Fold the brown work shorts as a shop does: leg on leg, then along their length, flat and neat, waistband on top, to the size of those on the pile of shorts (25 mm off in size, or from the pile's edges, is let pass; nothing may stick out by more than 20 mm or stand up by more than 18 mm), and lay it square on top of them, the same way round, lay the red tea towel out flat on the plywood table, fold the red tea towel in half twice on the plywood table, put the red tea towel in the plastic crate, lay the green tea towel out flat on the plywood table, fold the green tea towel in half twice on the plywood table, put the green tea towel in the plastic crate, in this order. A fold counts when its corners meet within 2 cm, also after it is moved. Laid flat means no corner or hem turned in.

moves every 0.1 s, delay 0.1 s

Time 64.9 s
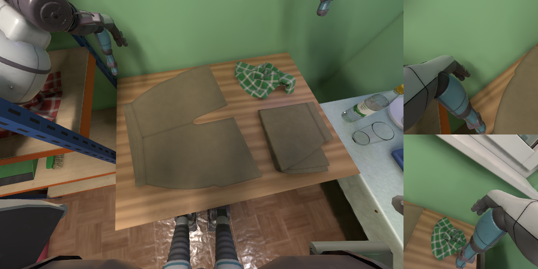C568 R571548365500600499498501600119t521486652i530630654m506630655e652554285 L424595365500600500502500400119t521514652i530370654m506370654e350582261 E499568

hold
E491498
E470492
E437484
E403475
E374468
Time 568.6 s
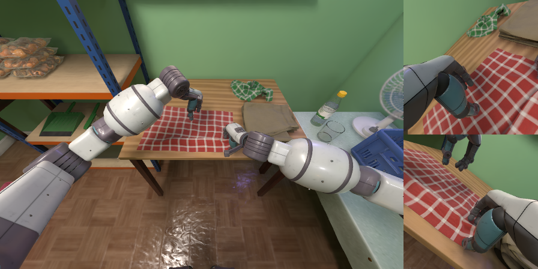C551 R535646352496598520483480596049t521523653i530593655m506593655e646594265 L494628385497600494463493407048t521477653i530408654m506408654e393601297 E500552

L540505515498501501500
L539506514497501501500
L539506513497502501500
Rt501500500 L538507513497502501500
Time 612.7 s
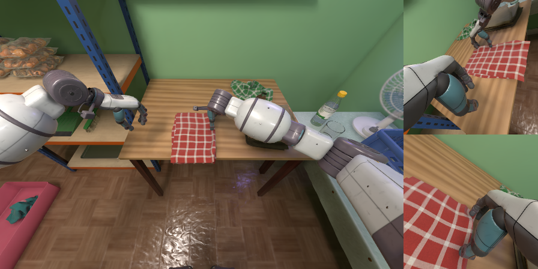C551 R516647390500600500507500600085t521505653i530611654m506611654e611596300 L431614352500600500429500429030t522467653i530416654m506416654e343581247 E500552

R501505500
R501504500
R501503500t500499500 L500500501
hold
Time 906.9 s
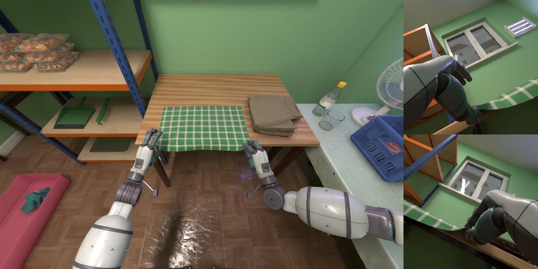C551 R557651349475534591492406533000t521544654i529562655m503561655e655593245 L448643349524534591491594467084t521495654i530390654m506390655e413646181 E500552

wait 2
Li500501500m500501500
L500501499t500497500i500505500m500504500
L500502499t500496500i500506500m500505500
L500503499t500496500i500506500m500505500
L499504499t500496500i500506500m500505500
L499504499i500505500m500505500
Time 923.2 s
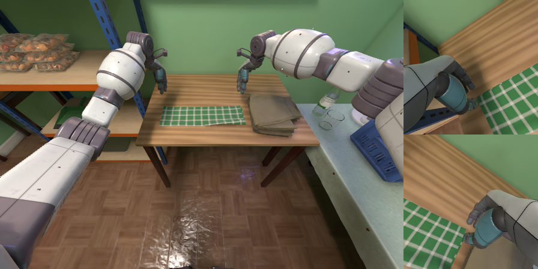C551 R558620427495594466498534594023t521536654i530579654m506580655e611547319 L445620426505594467498467406024t521464653i530420654m506420654e410589314 E500552

R500500500500500500500
hold
L500498499
hold
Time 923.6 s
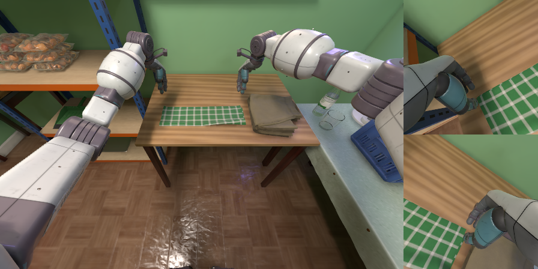C551 R558620427495594466498534594023t521536654i530579654m506580655e611547319 L445621426506594466498466406024t521464653i530420654m506420654e410588314 E500552

hold
L499500500
hold
hold
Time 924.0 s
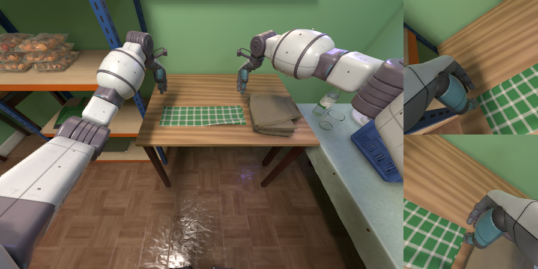C551 R558621427495594466498534594023t521536654i530579654m506580655e611547318 L445620425506594466498466406024t521464653i530420654m506420654e410588314 E500552

R499500496500501500500t500497500i500504500m500503500 L502501496501503500500t500504500i500496500m500496500
R499501493501503499500t500494500i500507500m500507500 L505503493502506499500t500507500i500493500m500493500
R499503489501505499500t500491500i500510500m500509500 L507505488502510499500t500510500i500490500m500490500
R498503486501506499500t500489500i500510500m500510500 L507505485503512498500t500511500i500489500m500489500
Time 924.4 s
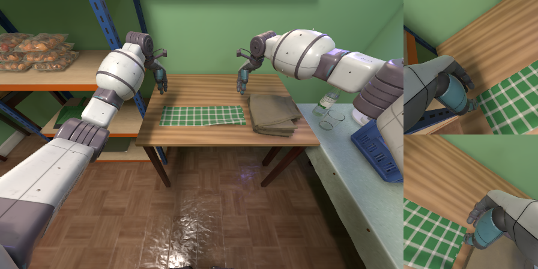C551 R557621426495594466500534594029t521533654i530583654m506583655e613547318 L446621424505594467494467406031t521467653i530416654m506416654e409590312 E500552

R497503485501506499500t500489500i500511500m500511500 L508505483503514498500t500511500i500489500m500489500
R497503485502506499500t500489500i500511500m500511500 L508506483503514498500t500511500i500489500m500489500
R496503485502506499500t500489500i500511500m500511500 L509506483503514498500t500511500i500490500m500489500
R497504484501506499500t500488500i500511500m500511500 L509506483503513498500t500512500i500489500m500489500
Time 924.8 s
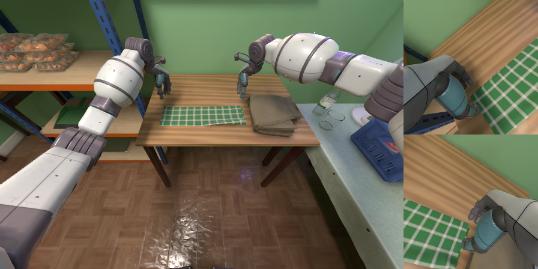C551 R556622420494595469508531595056t521520654i530597654m506597655e618547315 L449623418501596471476472407058t521481653i530402655m506402655e405595308 E500552

R497503485501506499500t500488500i500511500m500511500 L509506484503513497500t500510500i500491500m500491500
R497503485501506499500t500489500i500510500m500511500e509497494 L508506484502514498500
R497504485501506499500t500492500i500508500e509496494 L508506483502514498500
R497503485501506499500 L508506483503514498500
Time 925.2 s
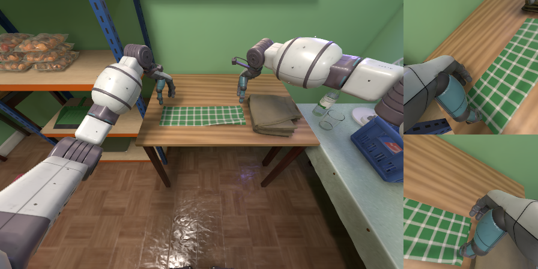C551 R555623414493596472517529594085t521505654i530611655m506611655e622547312 L452625411498597476458477412082t521493653i530391655m506391655e401600303 E500552

R497503484501507499500 L508506483503513497500
R497503484502507499500 L508506483503513498500
R497504485502506499500 L508506483503513498500
R497504485501506499500 L508506483503514498500
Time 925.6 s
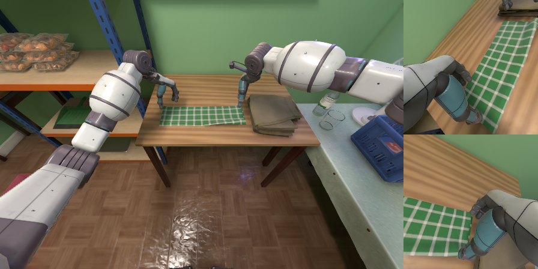C551 R554624408491596475526526593094t521501654i530615655m506615655e626546309 L456627404497598481442483421084t521494653i530390655m506390654e399604298 E500552

R497504485501506499500 L508506484502514497500
R497504485501506499500 L508506484502514498500
R497504485501506499500 L508506483503513498500
R497503484501506499500e504498497 L508505483503513498500
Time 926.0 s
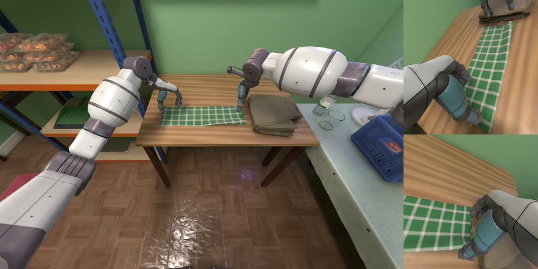C551 R553626402491597478534524591094t521501654i530615655m506615655e628547307 L459630398496599486427488433084t521494653i530390655m506390654e396608294 E500552

R497503484501506499500 L508506483503514498500
R497503485501506499500 L508506484503514498500
R497504485501506499500 L508506484503514498500
R497504485501506499500 L508506483502513498500
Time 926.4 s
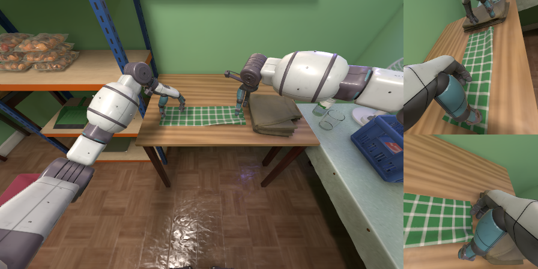C551 R551627396490598481543522588094t521501654i530615655m506615655e630547306 L462632391496600492415493448084t521494653i530390655m506390654e394610290 E500552

R497503485501506499500 L508506483502513498500
R497503485501506499500 L508506484503513498500
R497503486501506499500 L507506485503513498500
R497504487501505499500e500499500 L506505486502512498500
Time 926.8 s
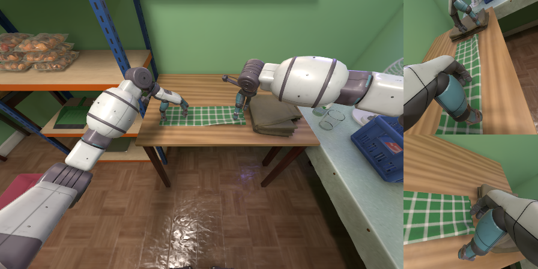C551 R550629389490598484550519584094t521501654i530615655m506615655e631548305 L466634385498600497406497465084t521494653i530390655m506390654e393613286 E500552

R497503490501504499500 L504504490501509498500
R498501493501503499500 L504503492501506499500
hold
L501500498500501500500
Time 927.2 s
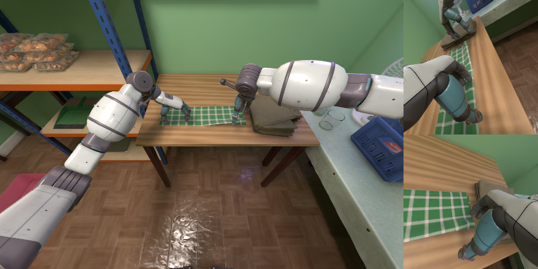C551 R549630385490599486556517581094t521501654i530615655m506615655e632548304 L468636380500600500403500478084t521494653i530390655m506390654e392614284 E500552

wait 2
R500500500
hold
L500501500
hold
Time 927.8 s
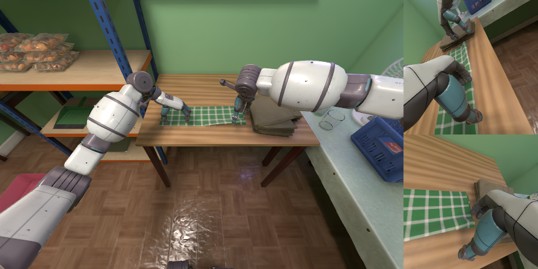C551 R549630385490599486556517581094t521501654i530615655m506615655e632549304 L468636380500600500402500478084t521494653i530390655m506390654e392614284 E500552

hold
hold
B501500500
B510502500
L500501501 B524504501
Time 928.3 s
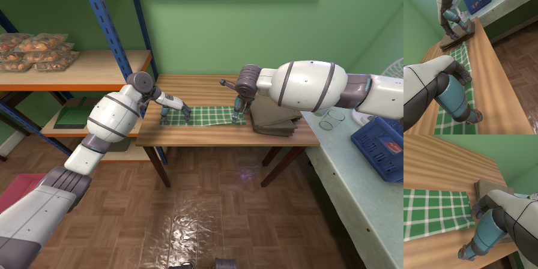C551 R549630385490599486556517581094t521501654i530615655m506615655e632549304 L468636380500600500402500478084t521494653i530390655m506390654e392614284 E500552

B540507501
B549508501
B550508501
L500501501 B541506501
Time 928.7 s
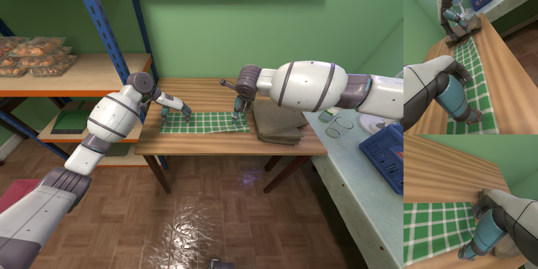C551 R549630385490599486556517581094t521501654i530615655m506615655e632548301 L468637380500600500402500478084t521494653i530390655m506390654e393614281 E500552

B524504500
hold
hold
hold
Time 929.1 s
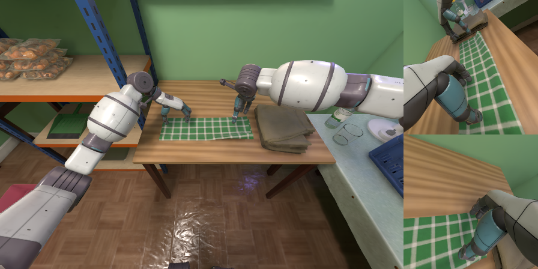C551 R549630385490598485556518581094t521501654i530615655m506615655e632548304 L468637380500600500402500478084t521494653i530390655m506390654e392614284 E500552

hold
hold
hold
hold
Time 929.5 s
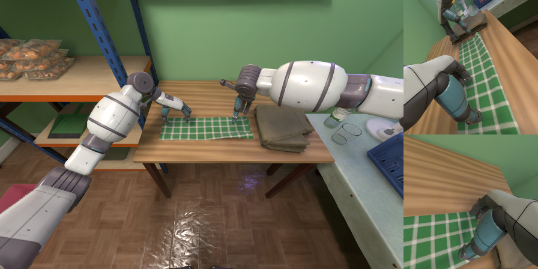C551 R549630385490599486556517581094t521501654i530615655m506615655e632548304 L468637380500600500402500478084t521494653i530390655m506390654e392614283 E500552

hold
hold
hold
R500505501
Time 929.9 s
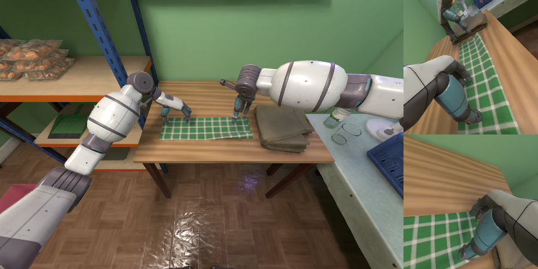C551 R549630385490599486556517581094t521501654i530615655m506615655e632549305 L468636380500600500402500478084t521494653i530390655m506390654e392614284 E500552

R500509500
R500514499
R500516498
R499519499
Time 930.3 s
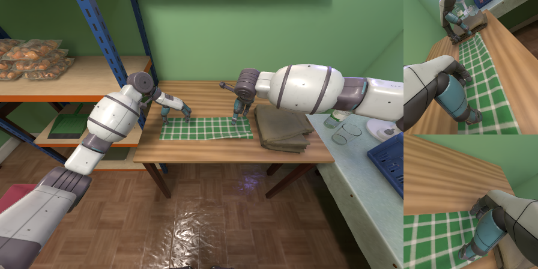C551 R549634385490599486556517581094t521501654i530615655m506615655e631550304 L468637380500600500402500478084t521494653i530390655m506390654e392614284 E500552

R499519499
R500518499e497507501
R500515499e498504501
R500512499
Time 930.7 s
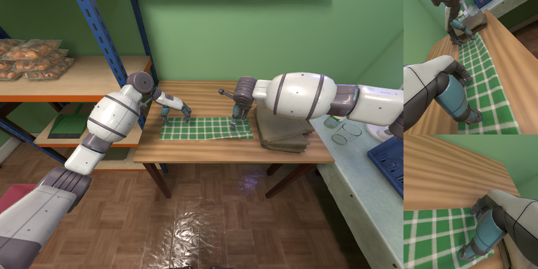C551 R549641384490599486556517581094t521501654i530615655m506615655e630554304 L468637380500600500402500478084t521494653i530390655m506390654e392614284 E500552

R500509500
hold
hold
hold
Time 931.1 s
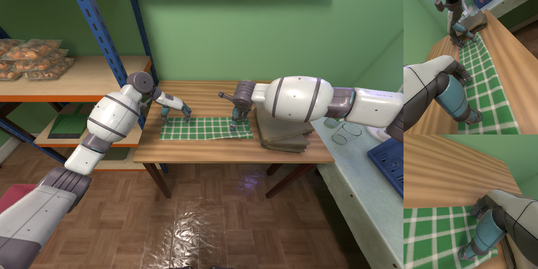C551 R549644384490599486556517581094t521501654i530615655m506615655e630555305 L468636380500600500402500478084t521494653i530390655m506390654e392614284 E500552

hold
R500501500
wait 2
R500501500
hold
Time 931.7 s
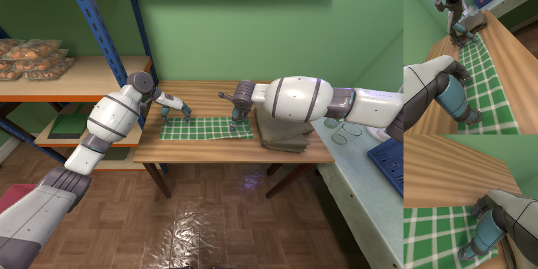C551 R549644384490599486556517581094t521501654i530615655m506615655e630555305 L468636380500600500402500478084t521494653i530390655m506390654e392614284 E500552

hold
R500501500
R500502500
hold
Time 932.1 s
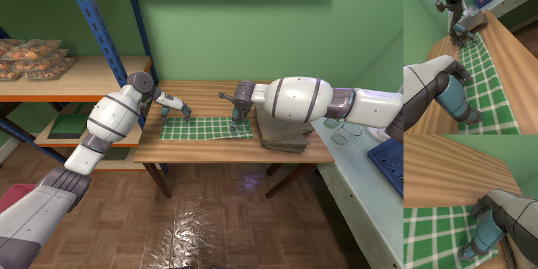C551 R549645384490599486556517581094t521501654i530615655m506615655e630556305 L468636380500600500402500478084t521494653i530390655m506390654e392614284 E500552

R500501500
R500500500m500501500
hold
hold
Rm500501499
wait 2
R500500498
R501500496m500500501
R502500495
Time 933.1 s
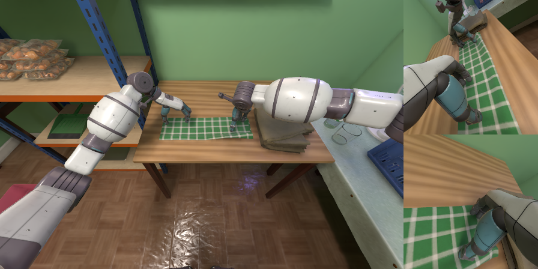C551 R549645384490599486556517581094t521501654i530615655m506616654e630556305 L468636380500600500402500478084t521494653i530390655m506390654e392614284 E500552

R503500495
R503500496m500499500
R503500496
R502500497
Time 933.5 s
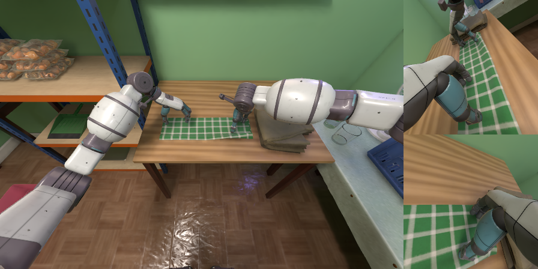C551 R550645382490599486556517581094t521501654i530615655m506616655e631556303 L468636380500600500402500478084t521494653i530390655m506390654e392614284 E500552

R501500498
R500500499
hold
hold
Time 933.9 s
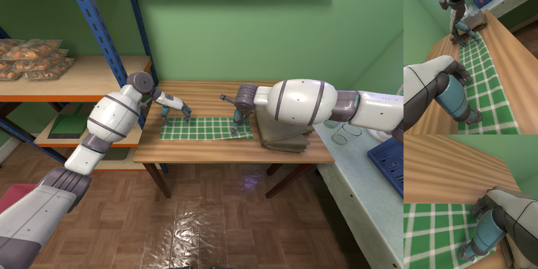C551 R551645381490599486556517581094t521501654i530615655m506615655e632556303 L468636380500600500402500478084t521494653i530390655m506390654e392614284 E500552

R501500499
R501500497
R502500496
R502500496
R502500497
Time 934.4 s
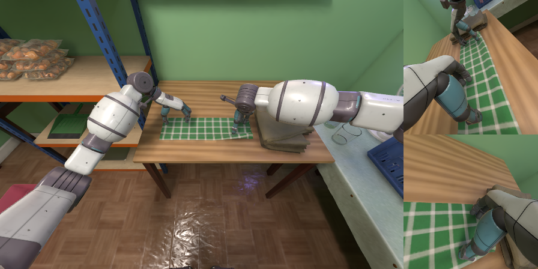C551 R551645380490599486556517581094t521501654i530615655m506615655e633556302 L468636380500600500402500478084t521494653i530390655m506390654e392614284 E500552

R501500498
R500500499
hold
hold
R500501499501500499500 L500502500
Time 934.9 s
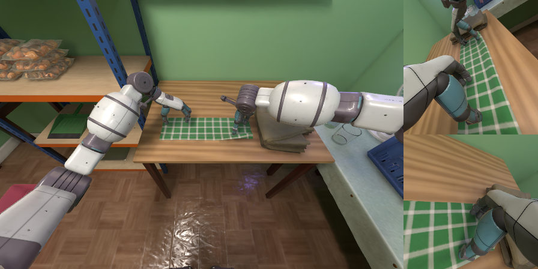C551 R551645379490599486556517581094t521501654i530615655m506615655e633556301 L468636380500600500402500478084t521494653i530390655m506390654e392614284 E500552

R500501499502500499500 L500505500
R499502499503500498500 L500508500
R499502499503500498500 L501509500
R499503499504500497500 L501510500
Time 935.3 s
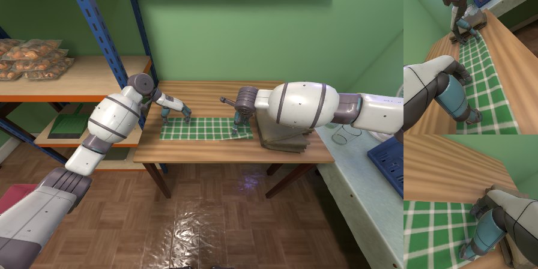C551 R551646379492599489556513582094t521501654i530615655m506615655e633556301 L468639380500600500402500478084t521494653i530390655m506390654e392615284 E500552

R500503499504500497500 L501510500
R499503499504500497500 L500510500
R499502499504500497500 L500510500
R499502498504500497500t500502500i500498500m500499500 L500510500
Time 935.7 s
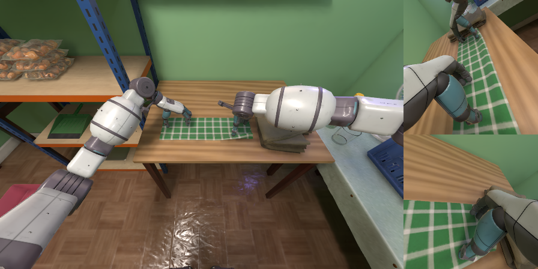C551 R551647379496600495557507582094t521501654i530615655m506615655e633557302 L468643380500600500402500478084t521494653i530390655m506390654e393616283 E500552

R499502499503500498500t501506501i500495501m500497500 L501509500
R499502500502500498500t501510501i499492501m500496500 L501507500
R499501500502500499500t500507500i500495500 L500505500
Rt500501500i500499500
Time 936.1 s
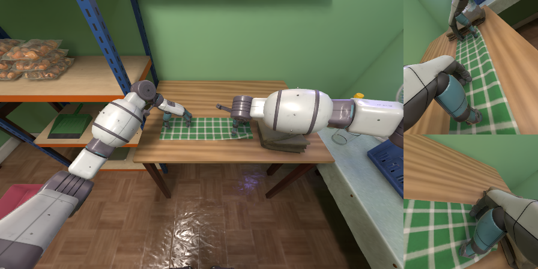C551 R551647379499600499557502582082t522508654i530609655m506612655e632558302 L469646380500600500402500478084t521494653i530390655m506390654e393617282 E500552

Ri500500499m500498500 L500501500
hold
Rt500498499
Ri500501500
R500502500 L500502500
R500504500i500499500m500499500 L500505500
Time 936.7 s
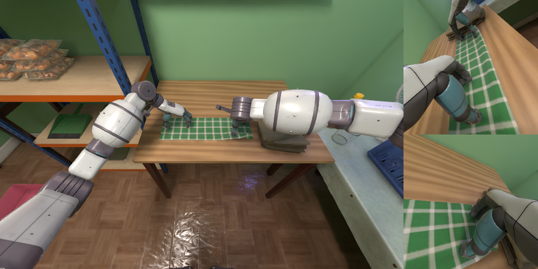C551 R551647379499600500557501582082t522506654i530609654m506610655e632558302 L469646380500600500402500478084t521494653i530390655m506390654e393617282 E500552

R500506500i500499500 L500509500
R500508499m500499500 L500510500
R500507499t500501500m500499500 L500509500
R500505500
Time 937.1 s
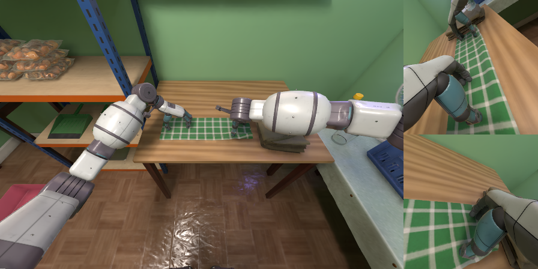C551 R551648379500600501557500582082t522506653i530608654m506610654e632559303 L469648380501600501402501478084t521494653i530390655m506390654e394618282 E500552

L500507501
R500506500 Lt501500500
L499506501
Li500499500
hold
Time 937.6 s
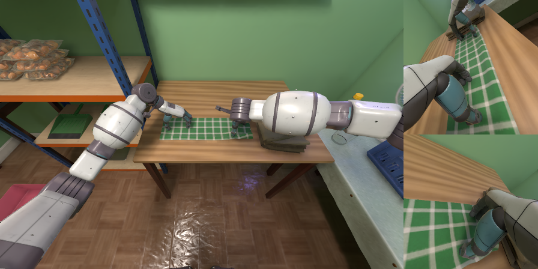C551 R551648379500600500557500582082t522506653i530608654m506610654e631559303 L469648380501600501402501478084t521494653i530390654m506390654e394618281 E500552

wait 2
R500506500499500500500 L500505500
Lm500499501
R500505500
Li501499501
hold
Lt501500500
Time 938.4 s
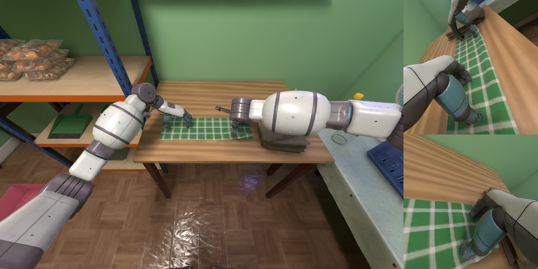C551 R551648379500600500557500582082t521506653i530608654m506610654e631559303 L469648380501600501402501478084t521494653i530390655m506390655e394618281 E500552

hold
hold
Li501499499
R500505500500500500500 L500506501500500500500
L500505501t502501501
